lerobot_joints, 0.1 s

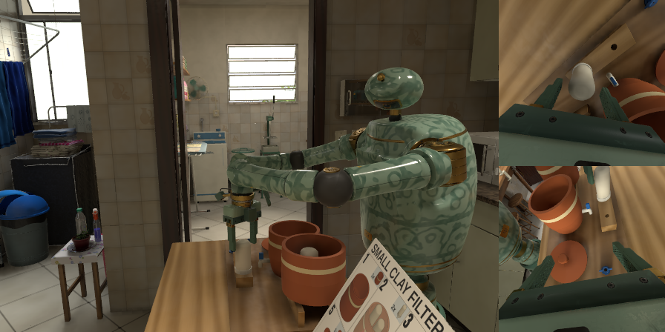R joints 73 43 -61 78 -94 100 -97, 525 -172 161, -19 73 -66, 98 13 -14, 110. L joints 92 16 -85 69 -134 111 -37, 582 97 131, 1 2 -100, -80 -60 -2, 71. Torso joints 300. Base. Camera 635 1065 540, -8 -98 -18, -100 8 -2
{"right_j1.pos": 72.5, "right_j2.pos": 43.4, "right_j3.pos": -61.5, "right_j4.pos": 77.9, "right_j5.pos": -94.0, "right_j6.pos": 100.1, "right_j7.pos": -96.9, "right_grip.pos": 100, "left_j1.pos": 91.7, "left_j2.pos": 16.4, "left_j3.pos": -85.4, "left_j4.pos": 68.8, "left_j5.pos": -134.2, "left_j6.pos": 110.5, "left_j7.pos": -36.7, "left_grip.pos": 64, "t1.pos": 299.7, "forward.pos": 0.0, "left.pos": 0.0, "turn_left.pos": 0.0}

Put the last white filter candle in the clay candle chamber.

{"right_j1.pos": 72.5, "right_j2.pos": 43.4, "right_j3.pos": -61.5, "right_j4.pos": 77.9, "right_j5.pos": -94.0, "right_j6.pos": 100.1, "right_j7.pos": -96.9, "right_grip.pos": 100, "left_j1.pos": 89.2, "left_j2.pos": 15.9, "left_j3.pos": -83.6, "left_j4.pos": 68.1, "left_j5.pos": -136.8, "left_j6.pos": 110.3, "left_j7.pos": -37.1, "left_grip.pos": 64, "t1.pos": 299.5, "forward.pos": 0.0, "left.pos": 0.0, "turn_left.pos": 0.0}
